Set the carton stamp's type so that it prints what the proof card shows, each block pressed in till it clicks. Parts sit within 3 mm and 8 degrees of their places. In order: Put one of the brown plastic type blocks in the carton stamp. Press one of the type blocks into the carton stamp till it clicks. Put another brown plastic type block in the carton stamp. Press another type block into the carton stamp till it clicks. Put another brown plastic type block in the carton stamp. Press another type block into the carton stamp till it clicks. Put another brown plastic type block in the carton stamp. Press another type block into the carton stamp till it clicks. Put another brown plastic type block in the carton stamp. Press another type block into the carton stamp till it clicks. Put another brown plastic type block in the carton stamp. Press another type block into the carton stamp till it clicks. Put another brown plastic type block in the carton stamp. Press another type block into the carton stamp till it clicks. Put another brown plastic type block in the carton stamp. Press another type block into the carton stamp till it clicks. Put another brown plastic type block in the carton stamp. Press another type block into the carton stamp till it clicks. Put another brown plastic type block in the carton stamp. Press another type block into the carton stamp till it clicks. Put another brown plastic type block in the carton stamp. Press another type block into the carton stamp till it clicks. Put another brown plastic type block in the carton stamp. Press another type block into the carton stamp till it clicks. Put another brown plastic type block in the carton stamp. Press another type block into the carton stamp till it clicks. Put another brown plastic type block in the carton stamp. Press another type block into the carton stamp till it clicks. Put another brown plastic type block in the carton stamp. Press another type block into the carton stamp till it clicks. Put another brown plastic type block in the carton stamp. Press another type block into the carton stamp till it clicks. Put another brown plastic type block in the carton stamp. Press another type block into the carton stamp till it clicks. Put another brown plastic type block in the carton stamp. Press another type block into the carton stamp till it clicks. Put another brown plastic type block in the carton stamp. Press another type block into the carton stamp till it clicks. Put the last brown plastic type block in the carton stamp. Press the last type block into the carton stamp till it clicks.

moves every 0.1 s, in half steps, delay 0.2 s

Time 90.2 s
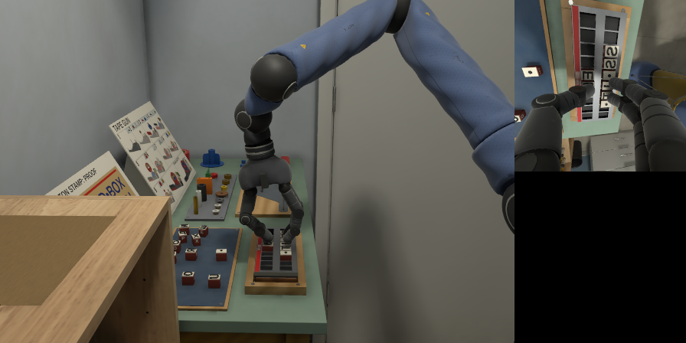C517 R512612498518598500598482497022t500479674i515524678m485524678e586494559

Rt500492504
R504506499500498497500t500494503i500499500m500499500
R504494499500488500500t500499501i500496499m500497499
R497482497500476500500t500503499i500494498m500494498
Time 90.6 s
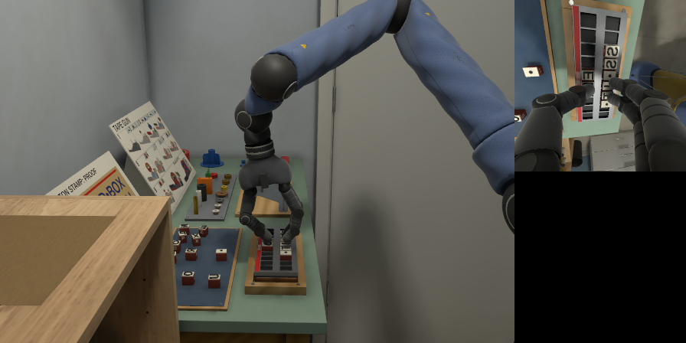C517 R512612498518598500598482497022t500479676i515523678m485523678e586493559

R471474488500464503500t500506498i500493498m500493498
R444472477501454504500t500499501i500501501m500500501
R422482470501450504500i500503501
R408492466500450506500e431496441
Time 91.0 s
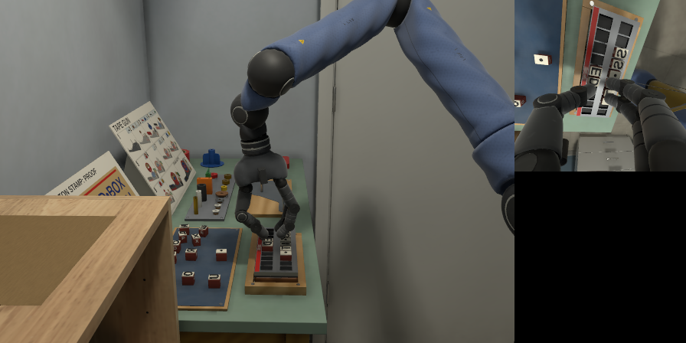C517 R506608496516599504596484522014t500481675i515518677m485518677e583487550

R402496465497450505500e426516456
R401498466497450505500e430516452
R399496465498450507500e428522456
R401496464498450507500e431526459
